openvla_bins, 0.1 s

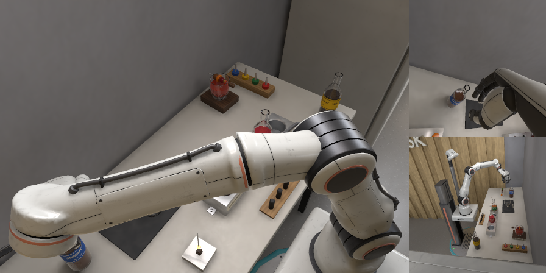R -289 206 718, 4 66 75, -48 -64 60, 32, tips 21 40 177, 34 93 178, 9 94 178, -14 57 94, -30 55 84. Base. Camera 916, -3 -67 -74

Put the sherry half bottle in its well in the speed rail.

116 125 135 127 130 131 61 128 128 128 128 128 128 128 128 128 128 128 128 128 128 128 128 128 128
